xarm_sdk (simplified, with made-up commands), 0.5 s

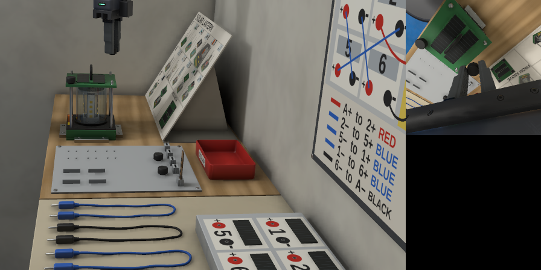R 489 34 1012, 1 -1 -100, 47 88 0, 21. Base. Camera 425 -1413 1283, 19 93 -31, 98 -18 7
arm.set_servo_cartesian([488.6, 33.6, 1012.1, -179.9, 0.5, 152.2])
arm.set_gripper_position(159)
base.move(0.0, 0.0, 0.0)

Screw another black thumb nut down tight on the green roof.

arm.set_servo_cartesian([481.4, 73.6, 986.9, -180.0, 0.2, 172.1])
arm.set_gripper_position(3)
